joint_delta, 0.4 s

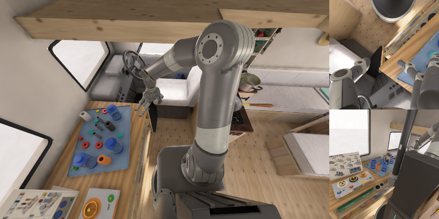R joints 5 27 38 115 -37 53 -91, 491 214 231, 0 0 -100, -54 84 0, 75, tips 0 -51 176, 30 123 159, 0 48 178, -30 123 159. Torso joints 841. Base. Camera 14 154 898, 55 -2 -84, -5 -100 0

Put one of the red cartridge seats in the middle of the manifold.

R499502499498498501500501t500500500i500502498m500500500r500502498 B510500515
